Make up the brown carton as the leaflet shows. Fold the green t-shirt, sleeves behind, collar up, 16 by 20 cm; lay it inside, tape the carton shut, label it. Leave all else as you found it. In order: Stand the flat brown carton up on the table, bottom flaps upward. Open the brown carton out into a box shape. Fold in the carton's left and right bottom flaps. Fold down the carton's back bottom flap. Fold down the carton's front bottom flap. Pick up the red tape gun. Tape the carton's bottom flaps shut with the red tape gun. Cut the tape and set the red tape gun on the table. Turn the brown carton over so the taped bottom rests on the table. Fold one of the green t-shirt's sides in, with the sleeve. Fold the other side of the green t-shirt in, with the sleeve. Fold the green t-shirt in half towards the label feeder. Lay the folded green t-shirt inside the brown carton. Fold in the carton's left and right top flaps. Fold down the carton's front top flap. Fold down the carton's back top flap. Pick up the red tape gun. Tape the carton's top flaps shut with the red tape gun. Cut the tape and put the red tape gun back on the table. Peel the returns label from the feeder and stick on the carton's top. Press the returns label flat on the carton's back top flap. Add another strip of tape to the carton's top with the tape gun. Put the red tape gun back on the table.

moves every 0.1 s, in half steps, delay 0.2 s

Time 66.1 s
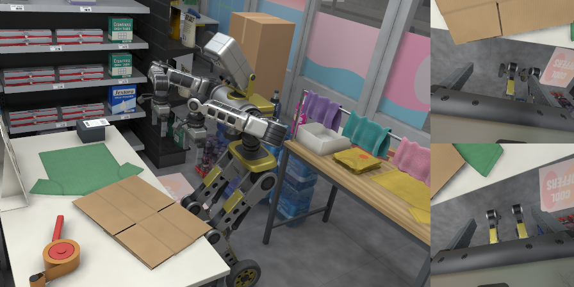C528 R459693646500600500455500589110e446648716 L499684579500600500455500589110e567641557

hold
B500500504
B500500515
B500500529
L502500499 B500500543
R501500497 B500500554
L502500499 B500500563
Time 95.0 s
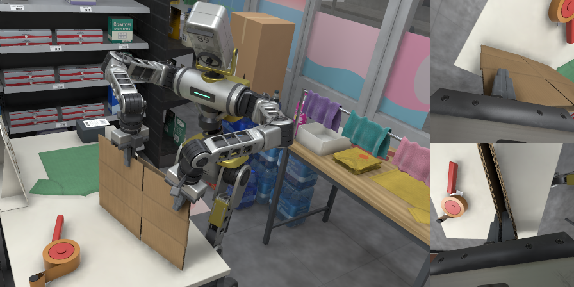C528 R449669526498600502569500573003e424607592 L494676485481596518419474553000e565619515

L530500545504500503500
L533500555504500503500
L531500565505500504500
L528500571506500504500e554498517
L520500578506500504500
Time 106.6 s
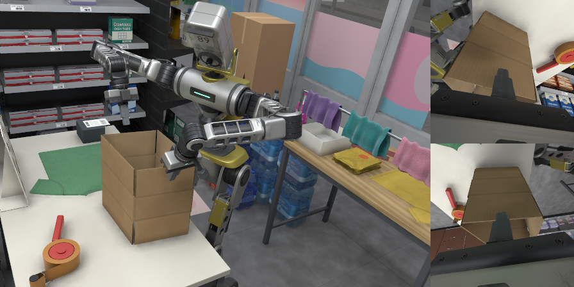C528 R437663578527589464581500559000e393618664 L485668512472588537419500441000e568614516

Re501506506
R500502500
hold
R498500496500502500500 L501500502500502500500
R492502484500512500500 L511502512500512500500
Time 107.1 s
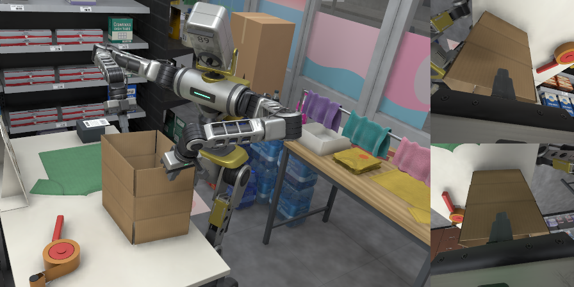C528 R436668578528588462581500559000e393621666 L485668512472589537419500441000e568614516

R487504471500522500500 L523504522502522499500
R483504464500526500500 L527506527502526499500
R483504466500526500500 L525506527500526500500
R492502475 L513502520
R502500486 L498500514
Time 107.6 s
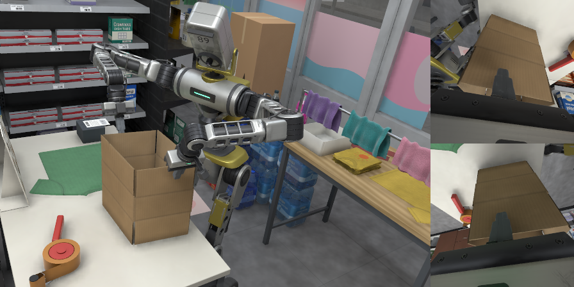C528 R433669571520588458590500543000e392619660 L490669518480588542410500457000e570615516

R505498488 L492498511
R507498487500496500500 L493498513502498499500
R510500488500492500500 L490500512500492500500e501492502
R512500489500490500500 L489500510500488500500e501490502
R513500491500488500500 L488498511500488500500
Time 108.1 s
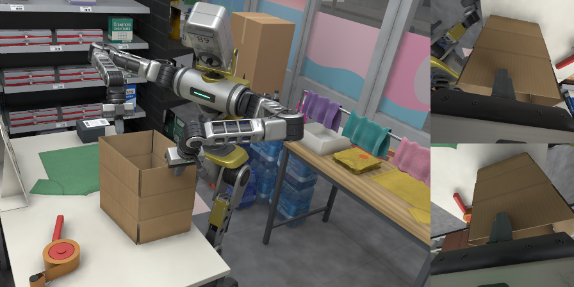C528 R434669567521588458590500545000e392618656 L489669521480588542410500456000e570614516

R512500489500488500500 L486500512501488502500
R516502483500490500500 L484504517500488500500
R520504478500490500500 L481506523500490500500
R522508473 L478508527
R520512469503498501500e505486453 L480512531497500499500
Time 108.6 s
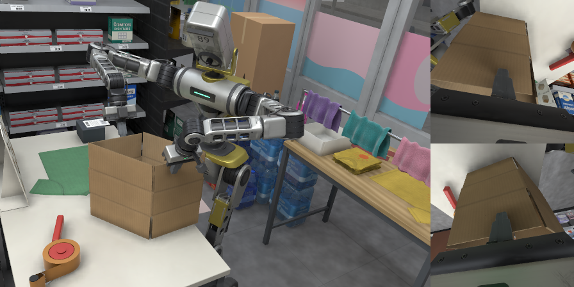C528 R439670563525589461584500554000e392616649 L484670526475588539416500446000e569613516

R518518470504500503500 L482518530496500497500
R517522471504500503500 L482522527496500497500
R516528474504500503500 L484528526496500497500
R513530477 L485530523496500497500
R509520486501500502500 L491518514
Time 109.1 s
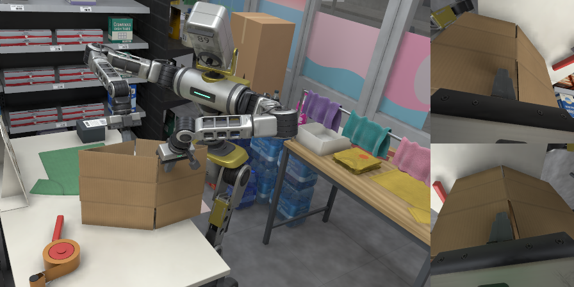C528 R444675556523590464584500555000e394615636 L479675533477590537416500446000e563613516

hold
hold
hold
R489492514503496501500 L509494486497496499500e511488503
R481484528505492502500 L519486472494492496500
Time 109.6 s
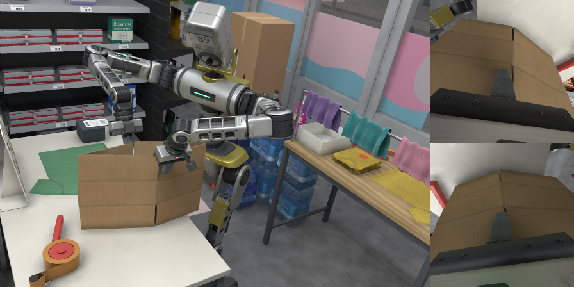C528 R445678554523591464584500555000e394615633 L478677535477591536416501446000e561613516

R479480533506490504500 L524480468494490496500
R478478532506488504510 L523480470494492496510
R483474520504484507507 L519476479491508500507
R488468508503478510500 L512468492487524502510
R491464505502474513506 L509464495486532503500
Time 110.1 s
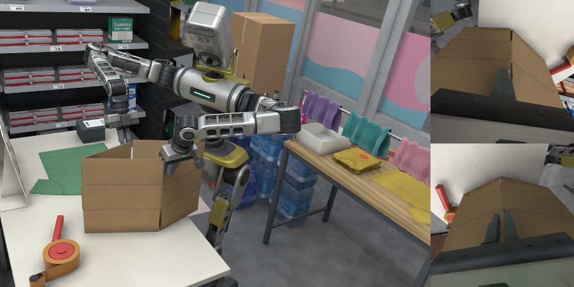C528 R440672561523593471577501563004e393614640 L484672528478593529418498443008e567609517

R491464505502474513511 L507464496486534503507
R491464505502474513500 L507464496486534503500
R493464504504474512505 L509464495486534503505
R493464504504474512500e509476491 L508464494486534503500e501480506
R492466502502474513503 L506466495488534504503e499480507
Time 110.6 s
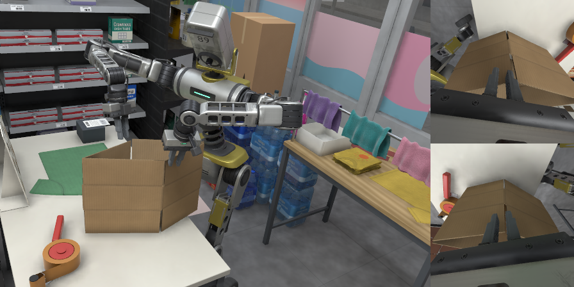C528 R437662562518596478559507581020e394610639 L486662527484596522404490472021e567606518

R493480499501472511500 L505480502489530501500
R495492496502468508504 L503492505491528500503
R495498494504466507500 L503498505493528499500
R496498493504466507503 L504498507495528498504
R496498493502466508500 L504498507494528496500
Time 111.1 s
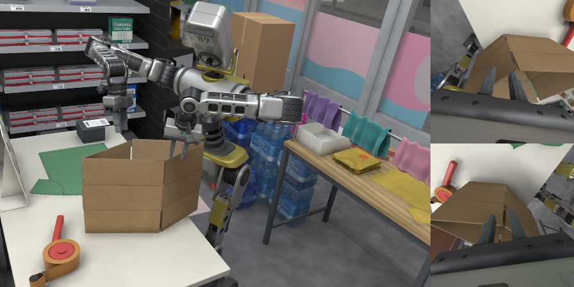C528 R435657562514598485532510594027e396607635 L487657527488598517401487502027e566603519

R497498495502464508503 L503498505492528497503
R496498493503466505500 L503498505493528499500
R496498493503466505504 L504498507493528499503
R496496493502466508500 L502496508493528499500
R496496493502466508503e508492485 L501496506493528499504
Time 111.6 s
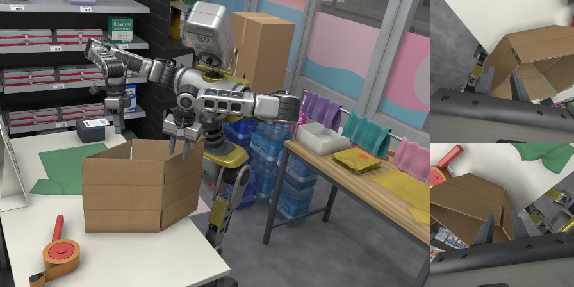C528 R435656560512599492499509600037e397607630 L488656529494599513405490530037e564602519

R496498493502466508500e508492485 L503498505493528499500e493492504
R495496494502466508503e506496486 L503496505493526499503
R495496494503466505500e505498484 L501496506493526499500
R495498491503466505504 L501498506493528499503
R495498491502466508500 L503498505492528497500
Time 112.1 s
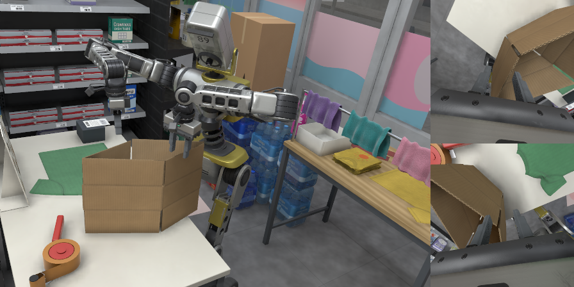C528 R433655558507600497466506594043e399606625 L489655530497600507416494554044e562601520

R496496493502466508503 L503496505492528497504
R495496494502466508500 L501496506493528499500
R495498494504468507500 L503496505495526498500
R497500495502480504500 L502498504497516499500
R499500498
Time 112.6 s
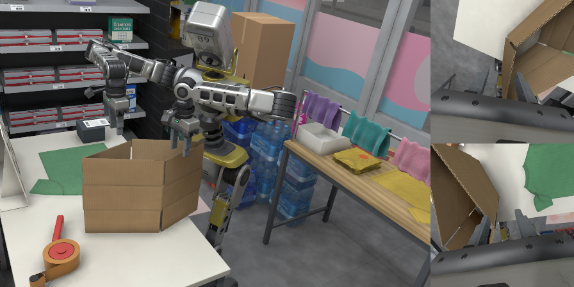C528 R432654556501600500438500578050e401606621 L489654532500600500433500575051e561600520

hold
hold
R497506463500490500500 L508508525500490500500
R492514428500480500500 L517514550500480500500
R493516416500478500500 L520516557500476500500e505486509
R491520421498478501500 L518518553500478500500e502486508
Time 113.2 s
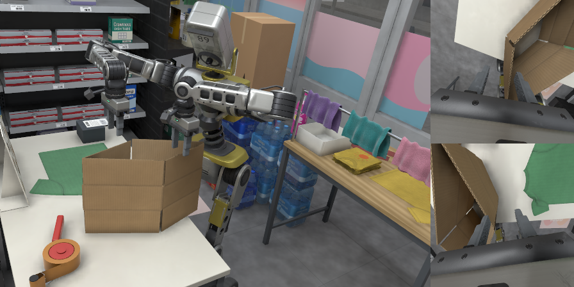C528 R431655551500600500431500573050e404607614 L491656536500600500432500573051e561600520

R495536451498486501500 L511534535500486500500e497502499
R498554483 L504554512e491518491
R499562498 L501562502e490524489
R498558501 L500558500e488524490
R500536500 L500534500
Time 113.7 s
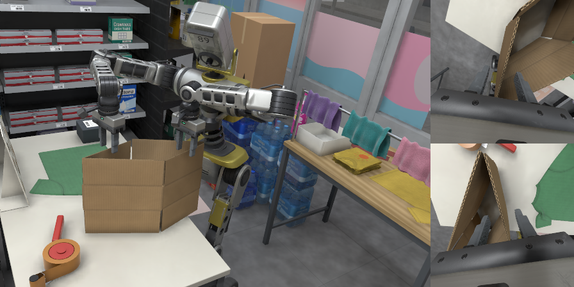C528 R430665537500600500423500564050e407613606 L494666545500600500422500563051e560601520

L500512500
hold
R500498500500500500460 L500498500500500500460
R500498500500500500460 L500498500500500500460
R500500500500500500468 L500500500500500500461
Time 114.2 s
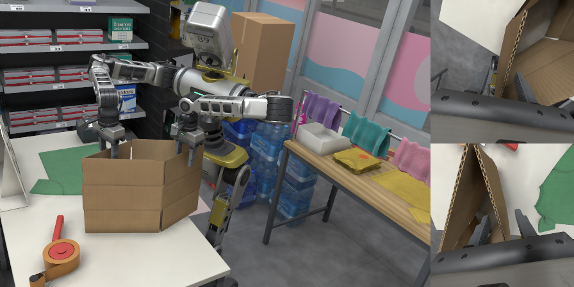C528 R430672537500600500423500564047e407615606 L494672545500600500423500563051e559603519

L500500500
hold
hold
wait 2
R500500536500508500500 L495498469500508500500
R502500573499516498500e464488561 L490498437503516501500
